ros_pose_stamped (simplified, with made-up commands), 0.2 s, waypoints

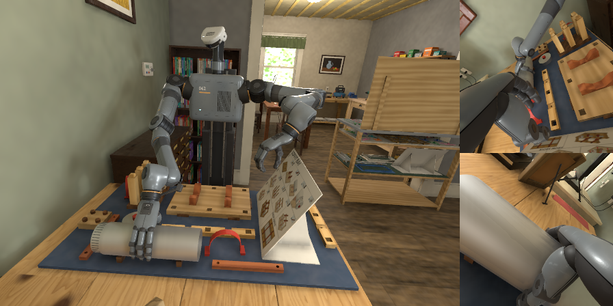R 756 -112 781, 0 0 -100, 100 4 0, 95, tips 17 -5 123, 30 110 120, 6 104 125, -18 106 120. L 542 262 994, 1 -1 -100, -33 95 -1, 45, tips 17 -16 124, 26 -77 125, 6 -77 125, -15 -77 121. Base. Camera 1332 159 1322, -94 -5 -34, -7 100 5
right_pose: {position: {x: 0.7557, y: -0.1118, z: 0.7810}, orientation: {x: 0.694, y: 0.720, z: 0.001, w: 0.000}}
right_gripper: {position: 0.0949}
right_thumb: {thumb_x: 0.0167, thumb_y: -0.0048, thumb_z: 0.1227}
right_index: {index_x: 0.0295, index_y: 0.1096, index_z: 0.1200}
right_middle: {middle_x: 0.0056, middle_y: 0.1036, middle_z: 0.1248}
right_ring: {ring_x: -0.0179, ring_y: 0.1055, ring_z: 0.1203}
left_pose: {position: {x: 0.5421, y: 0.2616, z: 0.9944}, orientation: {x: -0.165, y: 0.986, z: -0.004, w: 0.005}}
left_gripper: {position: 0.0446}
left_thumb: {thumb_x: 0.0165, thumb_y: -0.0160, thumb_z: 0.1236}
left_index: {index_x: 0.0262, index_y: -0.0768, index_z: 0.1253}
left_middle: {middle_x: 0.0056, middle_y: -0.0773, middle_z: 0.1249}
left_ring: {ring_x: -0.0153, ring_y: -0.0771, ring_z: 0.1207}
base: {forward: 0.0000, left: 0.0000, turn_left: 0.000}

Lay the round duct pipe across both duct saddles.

right_pose: {position: {x: 0.7536, y: -0.1121, z: 0.7868}, orientation: {x: 0.693, y: 0.721, z: -0.002, w: 0.000}}
right_gripper: {position: 0.0807}
right_thumb: {thumb_x: 0.0174, thumb_y: 0.0140, thumb_z: 0.1248}
right_index: {index_x: 0.0286, index_y: 0.0949, index_z: 0.1240}
right_middle: {middle_x: 0.0056, middle_y: 0.0930, middle_z: 0.1252}
right_ring: {ring_x: -0.0171, ring_y: 0.0985, ring_z: 0.1218}
left_pose: {position: {x: 0.5413, y: 0.2615, z: 0.9949}, orientation: {x: -0.165, y: 0.986, z: -0.004, w: 0.006}}
left_gripper: {position: 0.0445}
left_thumb: {thumb_x: 0.0172, thumb_y: -0.0154, thumb_z: 0.1236}
left_index: {index_x: 0.0260, index_y: -0.0768, index_z: 0.1253}
left_middle: {middle_x: 0.0056, middle_y: -0.0780, middle_z: 0.1248}
left_ring: {ring_x: -0.0154, ring_y: -0.0769, ring_z: 0.1207}
